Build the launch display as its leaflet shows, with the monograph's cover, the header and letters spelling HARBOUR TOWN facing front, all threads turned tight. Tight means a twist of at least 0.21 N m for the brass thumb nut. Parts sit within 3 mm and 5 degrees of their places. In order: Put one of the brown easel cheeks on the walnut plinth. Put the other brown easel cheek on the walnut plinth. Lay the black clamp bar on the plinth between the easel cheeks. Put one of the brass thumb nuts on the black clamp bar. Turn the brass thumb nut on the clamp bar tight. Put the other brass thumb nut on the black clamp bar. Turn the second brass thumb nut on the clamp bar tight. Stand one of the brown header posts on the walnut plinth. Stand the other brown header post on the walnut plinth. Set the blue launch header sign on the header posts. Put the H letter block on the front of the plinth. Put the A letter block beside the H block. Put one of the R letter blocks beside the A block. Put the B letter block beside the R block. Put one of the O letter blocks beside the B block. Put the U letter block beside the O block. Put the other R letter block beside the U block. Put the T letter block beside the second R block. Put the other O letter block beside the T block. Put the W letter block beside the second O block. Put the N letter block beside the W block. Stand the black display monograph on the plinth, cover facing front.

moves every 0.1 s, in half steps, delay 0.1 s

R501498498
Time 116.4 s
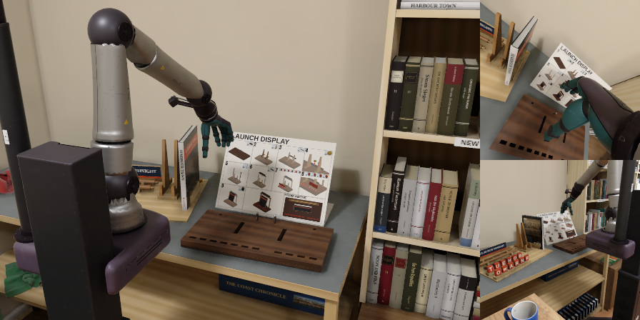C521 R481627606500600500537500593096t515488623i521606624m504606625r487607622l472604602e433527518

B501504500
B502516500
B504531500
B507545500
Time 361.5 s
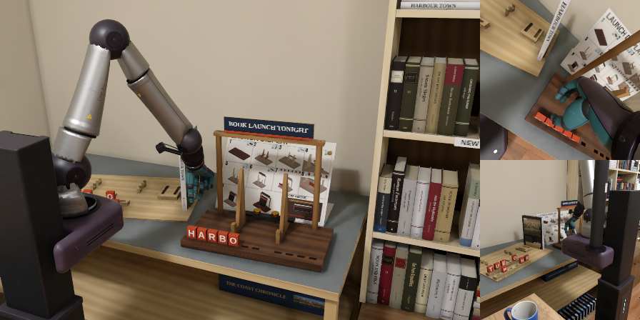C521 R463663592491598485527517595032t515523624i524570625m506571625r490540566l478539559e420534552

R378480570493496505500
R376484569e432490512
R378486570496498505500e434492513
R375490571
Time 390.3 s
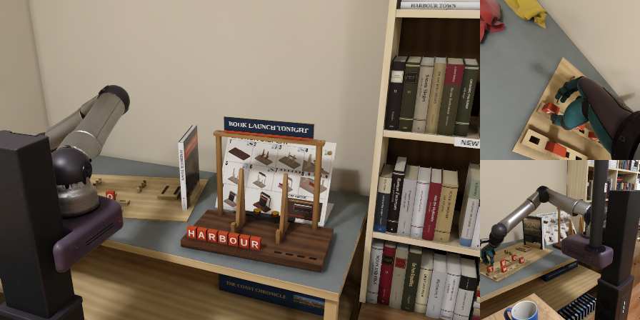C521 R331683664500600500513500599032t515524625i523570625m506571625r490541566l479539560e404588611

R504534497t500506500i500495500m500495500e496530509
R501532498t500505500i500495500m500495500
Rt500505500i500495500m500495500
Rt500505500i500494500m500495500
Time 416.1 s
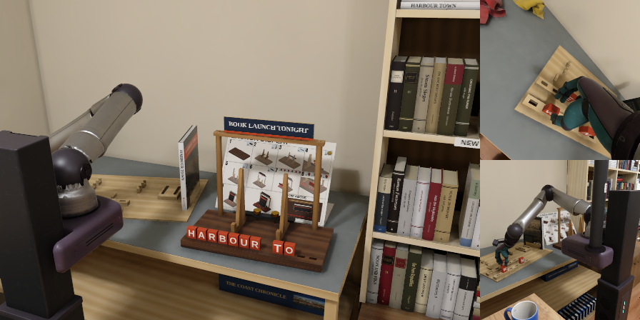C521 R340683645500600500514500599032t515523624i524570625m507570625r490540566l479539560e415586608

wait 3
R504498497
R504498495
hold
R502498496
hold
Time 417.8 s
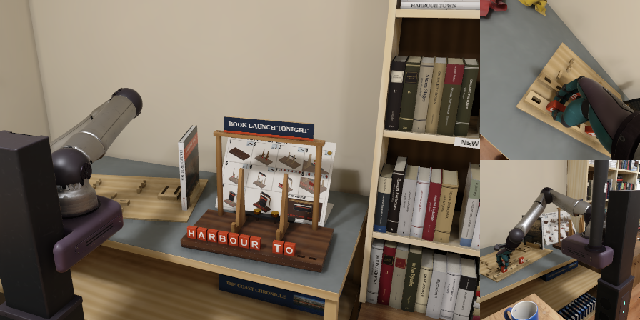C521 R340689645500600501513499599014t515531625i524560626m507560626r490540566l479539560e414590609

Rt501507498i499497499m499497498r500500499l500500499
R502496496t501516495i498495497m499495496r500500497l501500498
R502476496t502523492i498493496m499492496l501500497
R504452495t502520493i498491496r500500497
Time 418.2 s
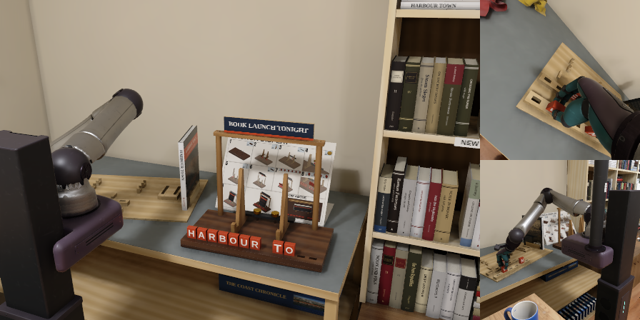C521 R341689645500600501513499599011t515532624i524559625m506559625r490540564l479539558e414591609

R522434491i498490496m500491496r500500497l501500497
R544428483500502500500m500490496r500500497e548446465
R577436473r500500497l501501498e573446451
R604450463500504500500r500500497l500500498e592446438
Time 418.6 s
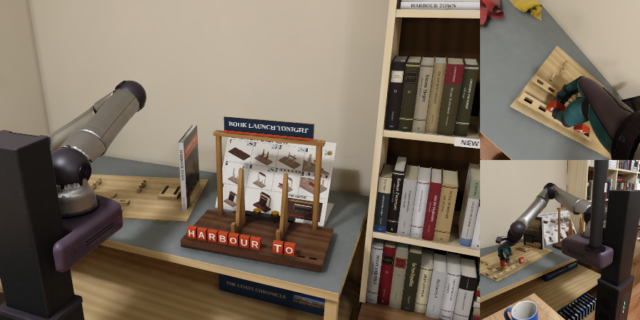C521 R345679643500600501513499599011t515533624i523559625m507559625r490540561l480539555e418584606

R625464456e603448425
R633476453i499490497r500501497l500500498e603452414
R636484452498502499500e603458405
R636490452498504499500e596462397
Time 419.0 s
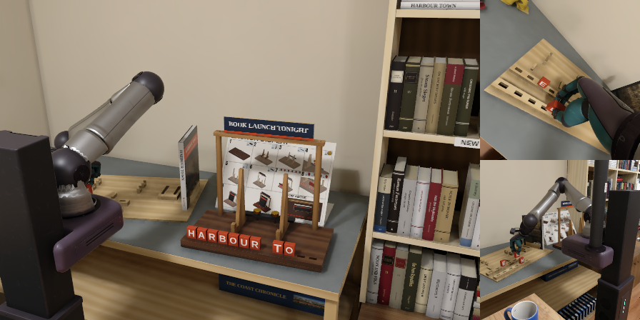C521 R365673637500600501515499599011t515533624i523559625m507559625r490540558l479539553e435575594

R637494450t501518493r499501499l500501499e591466389
R637496450500504500500e584466381
R638498449e575468372
R638498449500504500500r500502499l500501499e564468367
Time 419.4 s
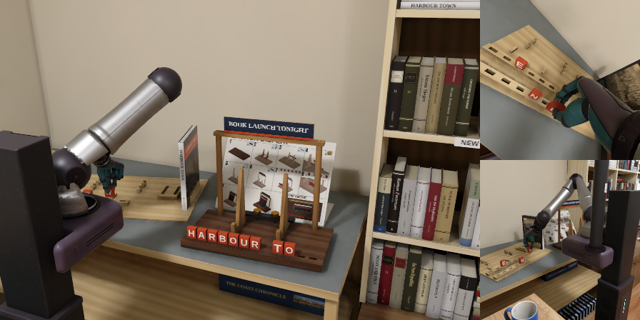C521 R388672629500600501517499599011t515533624i524559625m507559625r490541557l479540552e450569576

R636498448e551468361
R636496448500504500500e537468358
R635496445500504500500e522466357
R634496442500504500500e506466363
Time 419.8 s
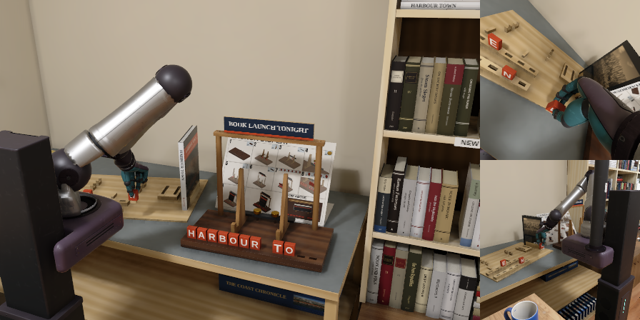C521 R412672621500600501519499598011t515533624i524559625m507559625r490543556l478541551e460563553

R632494442500504500500e492464370
R631492441500504500500e478462383
R630490438500506500500e467460398
R630490434e457458413
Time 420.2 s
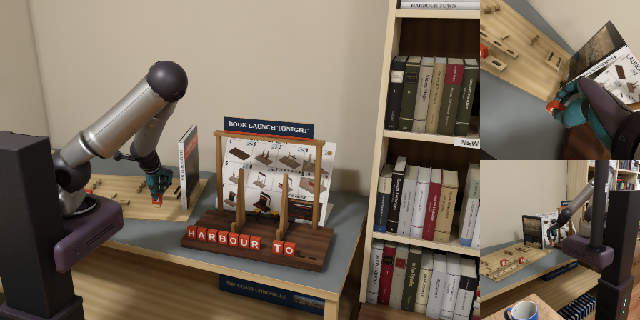C521 R434671611500600501521499598011t515533624i524559625m507559625r490543556l478541551e460557530

R628488433498506499500e451456432
R626484432e446454452
R626480432500504500500
R628476433500504500500
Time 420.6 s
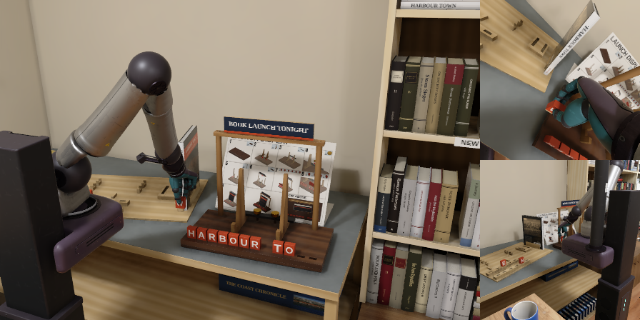C521 R456669600500600500524500597011t515533624i524559625m507559625r490543556l478541551e452550517

R627472434500504500500e453462506
R626468436500504500500e464472511
R624466435500504500500e477482511
R624464435498504499500e488488512
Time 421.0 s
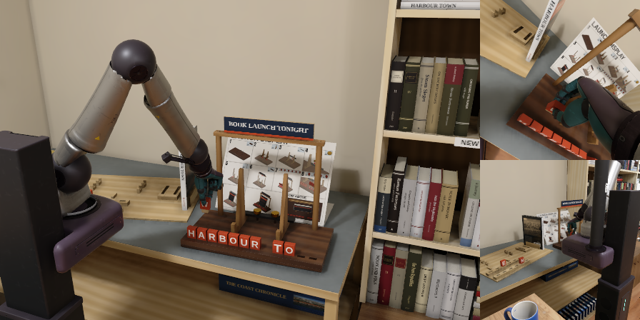C521 R477664589499600500526500597011t515533624i524559625m507559625r490543556l478541551e444543517

R623460437498504499500e498496508
R623458437498504499500e506504505
R623458437500504500500e514510502
R622458439500504500500
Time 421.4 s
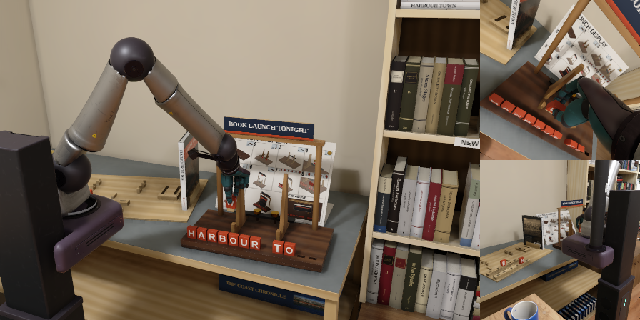C521 R499658579500600500528500596011t515533624i524559625m507559625r490543556l478541551e443542518

R622460439
R624464440
R625474438500504500500
R625490438
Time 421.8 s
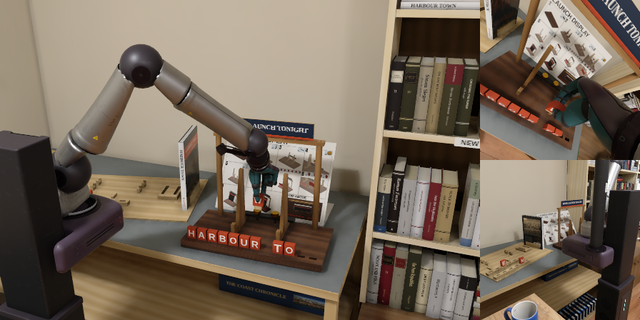C521 R520651569499600500529500596011t515533624i524559625m507559625r490543556l478541551e448546518

R620516440
R613542445499502497500
R593574454
R573600464499502497500t501518495m499490495l500501500
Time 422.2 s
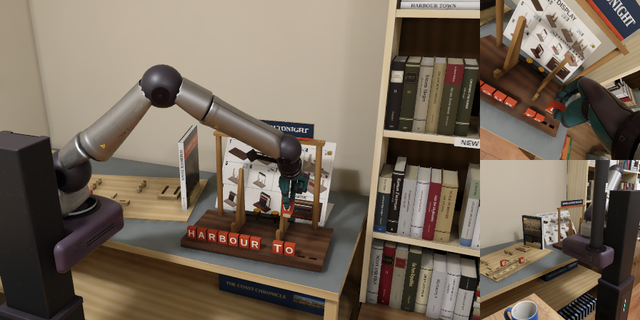C521 R540655559499600500531500595011t515533624i524559625m507559625r490543556l478541551e459557517

R547616476
R529618485500502500500
R514606494
R506586496
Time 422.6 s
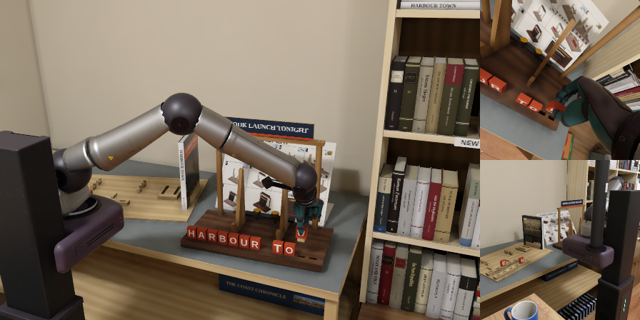C521 R549674555499600500532500595011t515533624i524558625m507559625r490543556l478542551e470573515

R501554498
hold
R496506498
hold
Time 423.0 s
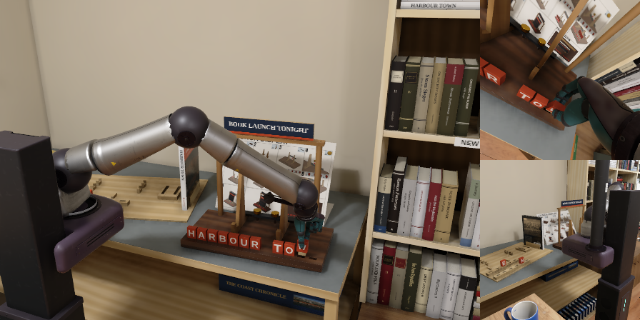C521 R550683555499600500532500595011t515533624i524558625m507559625r490543556l478542551e473581515

hold
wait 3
R495498502
hold
hold
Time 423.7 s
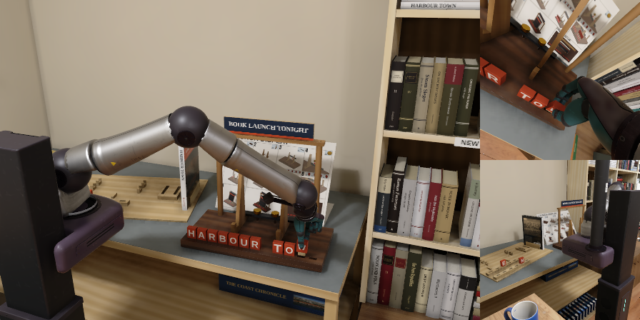C521 R549683555499600500532500595011t515533624i524558625m507559625r490543556l478542551e473581514

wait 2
R497500501498500499500
R496504503496500498500
R496508503495500497500t502519493
R496510503
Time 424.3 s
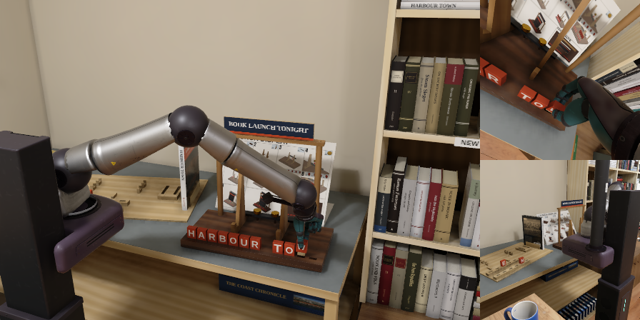C521 R549683555499600499532501595011t515533624i524558625m507559625r490543556l478542551e473581515

R497512501
R496514498
R498514499
R498512499
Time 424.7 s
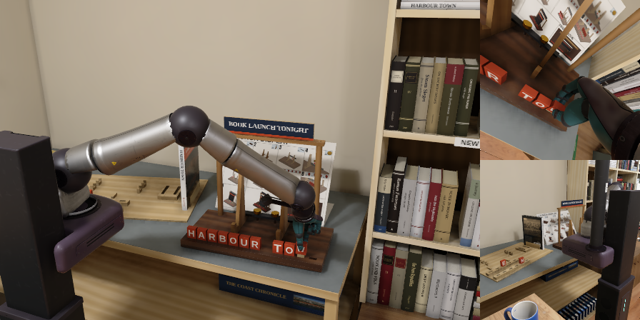C521 R549686556500600497532502595011t515533624i524559625m507559625r490543556l478542551e474581516

R498512499
hold
hold
R498500499
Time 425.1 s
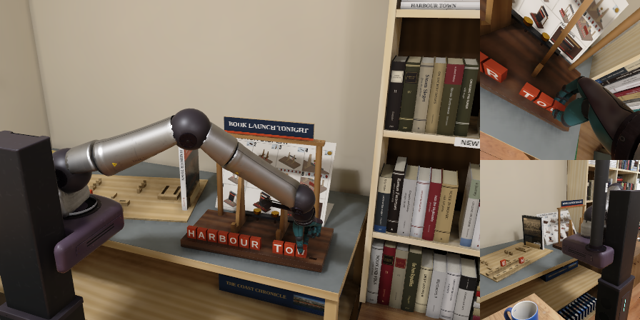C521 R549688556500600497532502595011t515533624i524559625m507559625r490543556l478542551e474583516

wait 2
Rt501512496i499494498m499494497
R496498498t500503499i500499499m500498499
Rt500499500i500502500m500502500
R498494499t500497500i500504500m500504500
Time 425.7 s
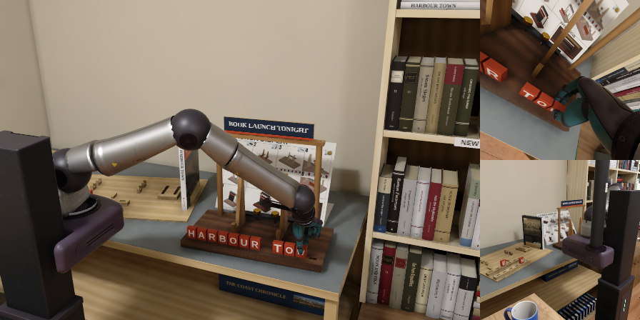C521 R549688556500600497532502595012t515532624i524559625m507559625r490543556l478542551e474583516

R498474499t500494500i500507500m500507500r500500501l500500501
R495452502t500490500i500510500m500511500r500498504l500498504
R478436509t500493500m500508500r500499503l500499503
R456430519t500497500i500504500m500504500r500498506l501499504
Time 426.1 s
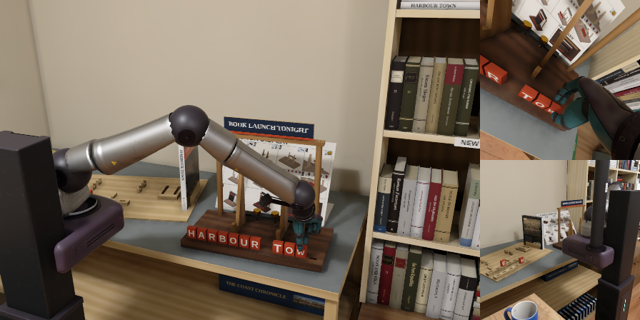C521 R549683556500600497532502595029t515524624i524568625m507569625r490542558l478541553e473581516

R424436534502498501500r500500504
R400444547502496501500r500500504l501498504
R382456556r500500502
R376464560500496500500r500500502l501499503
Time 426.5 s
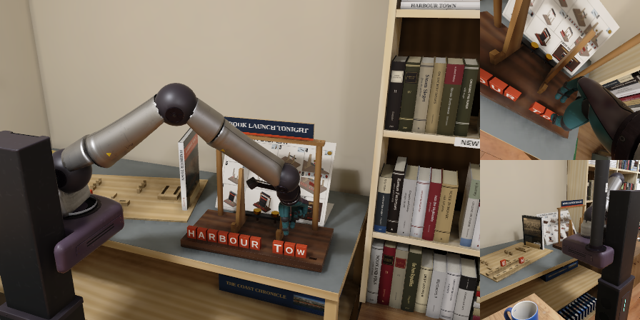C521 R536673562500600498531502595032t515523624i524570625m507571625r490541563l479539557e467568515

R371470560500496500500l500500502e444426515
R371474560499494502500r500500502e446434516
R370480562r500499501e448442515
R370484564499496502500r500499501e451452510
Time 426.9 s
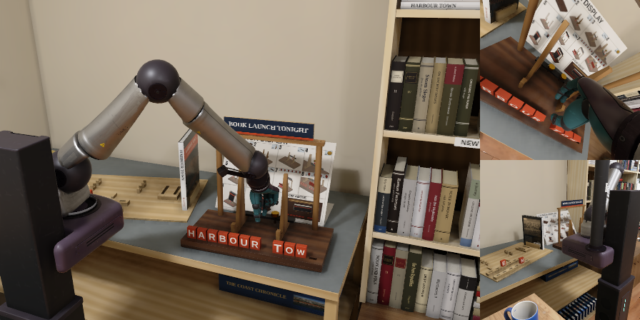C521 R515668572500600498529502596032t515523624i524570625m507570625r490541565l478539559e457554517

R370486564502496501500e455458510
R370488564502496501500e458464509
R370492564502496501500
R371494565500496500500
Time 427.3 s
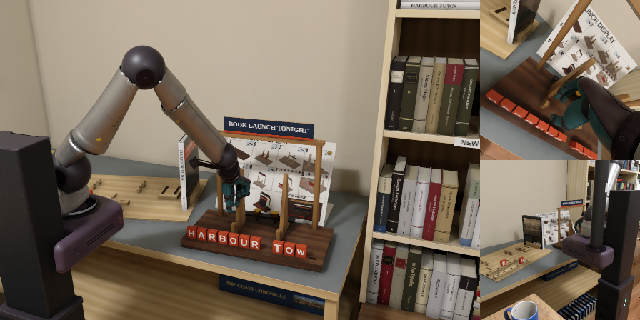C521 R494666583500600498527502596032t515523624i524570625m507570625r490540566l478539560e449547519

R371496565500496500500
R371498565
R371500565502496501500
R373502566
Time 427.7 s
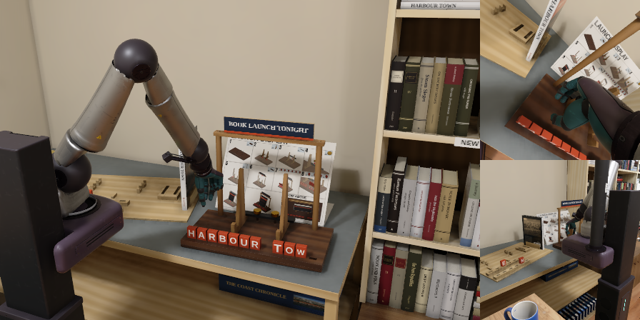C521 R472666594500600498525502597032t515523624i524570625m507570625r490540566l478539560e445543520

R373504566500496500500
R372506567e521512539
R370506566500496500500
R371506565
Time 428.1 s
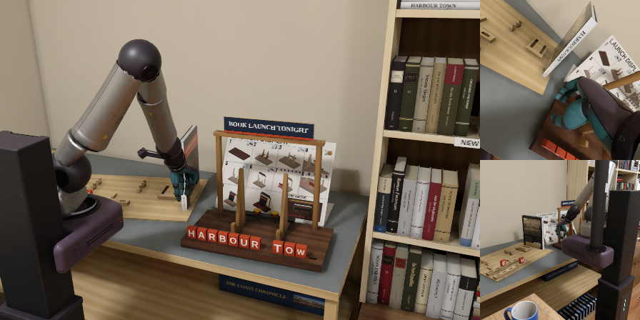C521 R451667606500600498523502597032t515523624i524570625m507570625r490540566l478539560e446544525

R370506562502496501500
R370508562502496501500e526530585
R370508562502496501500e520534596
R370508562502496501500e511536607
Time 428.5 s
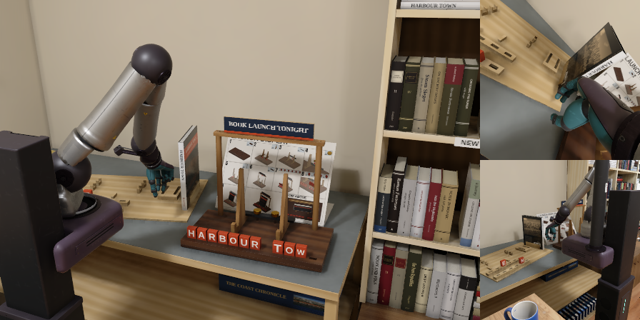C521 R429668617500600499521501598032t515523624i524570625m507570625r490540566l478539560e450548536

R369508559502494501500e498536615
R369508557e487538620
R369510555500494500500e476540624
R368512554500494500500e464542625
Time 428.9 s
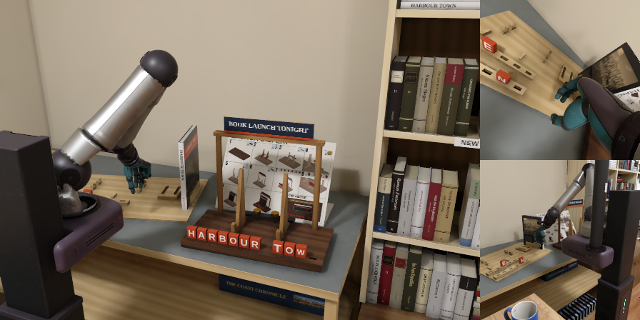C521 R407670627500600499519501598032t515523624i524570625m507570625r490540566l478539560e451554555

R368516552503494499500e455546625
R370522549503494499500e446552621
R384534542e446560612
R403544536502496501500e451564596
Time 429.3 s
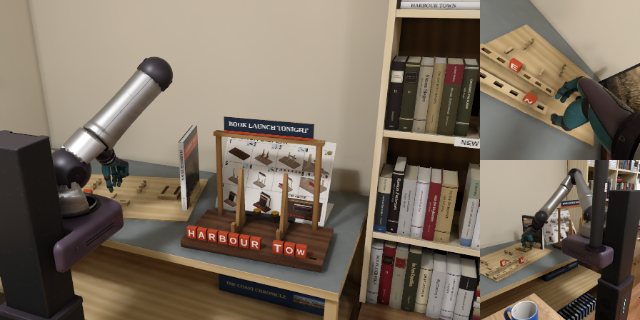C521 R385673636500600500515500599032t515523624i524570625m507570625r490540566l478539560e444561576

R436552522e466562575
R465552512e481554553
R488536503500498500500e494538531
R496520498e499520515
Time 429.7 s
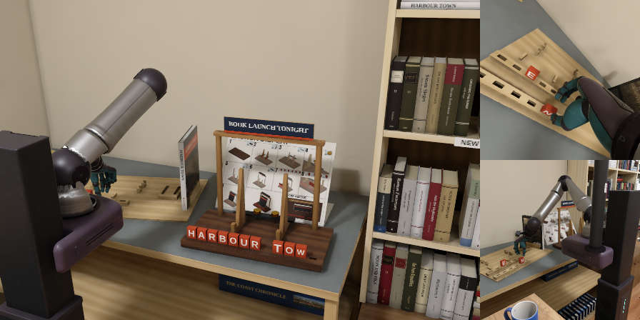C521 R375682640500600500514500599032t515523624i524570625m507570625r490540566l478539560e438572590

hold
hold
R501498498
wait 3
R504498497
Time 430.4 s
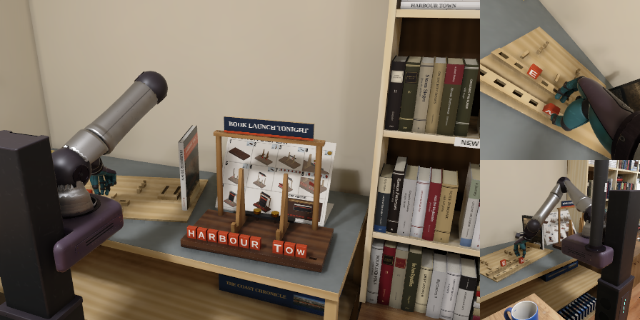C521 R374683641500600500513500599032t515523624i524570625m507570625r490540566l478539560e437574592

hold
R504498495
hold
hold
R501498498
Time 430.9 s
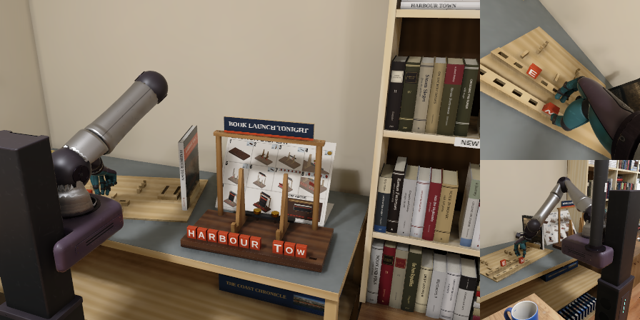C521 R375683640500600500513500599032t515523624i524570625m507570625r490540566l478539560e438574591

hold
R501506498t500505500i500495500m500495500
R501520498503500499500
R501532498t500505500i500495500m500495500
R501534498t500504500i500495500m500495500
R501526498t500504500i500495500m500495500
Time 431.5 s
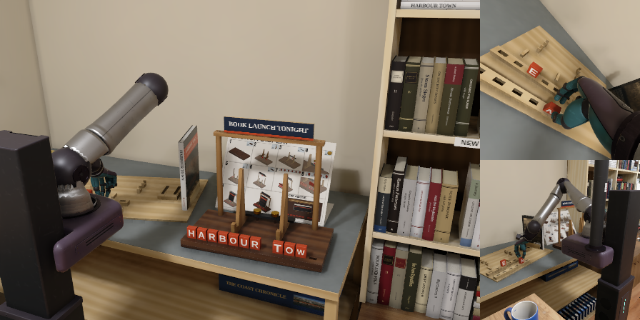C521 R375686640500600501513499599023t515528624i524565625m507566625r490540566l478539560e438576593

Rt500504500i500495500m500495500
Rt500504500i500495500m500495500
Rt500502500i500495500m500495500
Rt500503499i499498499m500498499
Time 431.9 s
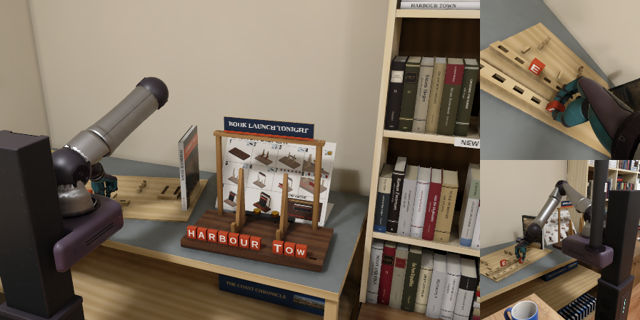C521 R375689641500600501513499599014t515531625i524560626m507560625r490540566l478539560e437579595

Rt501511497i499496498m499496498r500500498l501500498
R500488496t502519493i498493497m499493496r500500497
R502466496t502521493i498491497m499492496l501501497e501474485
R512446493i498490497m500491496r500500497e509456467
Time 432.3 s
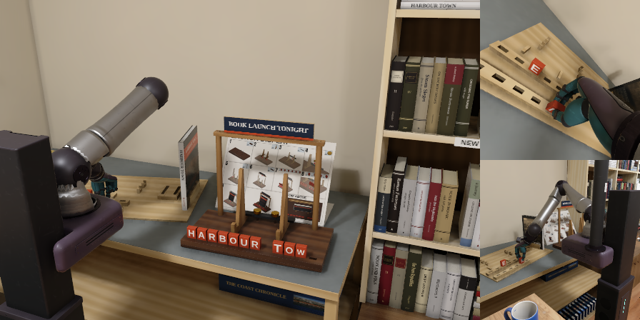C521 R375689641500600501513499599011t515533624i524559625m506559625r490540564l479539558e437579594

R532440484500502500500r500500497l501500497e520444450
R561442474r500500497l500500498e534440430
R592450462500504500500r500500497l500500498e548438410
R613460454500504500500r500500497l500500498e556440392
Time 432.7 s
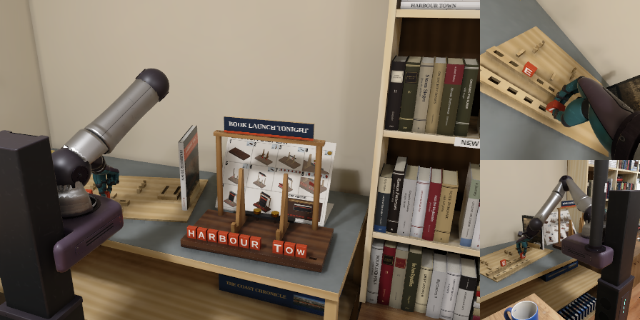C521 R379680639500600501514499599011t515533624i523559626m507559625r490540561l479539555e440570587

R627468448500504500500e557446381
R631474445500504500500r500501498l500501498e551450376
R633478444500504500500e541454373
R633482444500504500500e529458374
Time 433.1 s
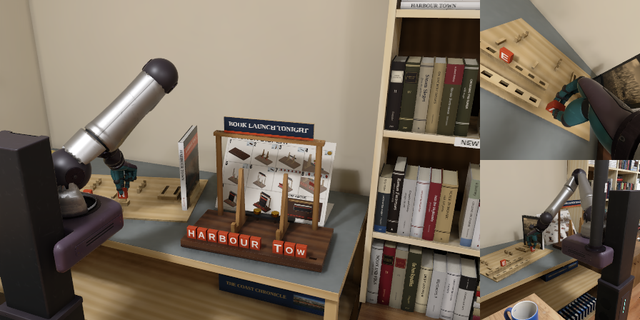C521 R399674631501600501516499599011t515533624i523559626m507559625r490540558l479540553e450561568

R633484444500506500500r499501499l500501499e519462376
R633486444500506500500e508466382
R633488444498506499500e500470389
R633490444498506499500r500501499e495474400
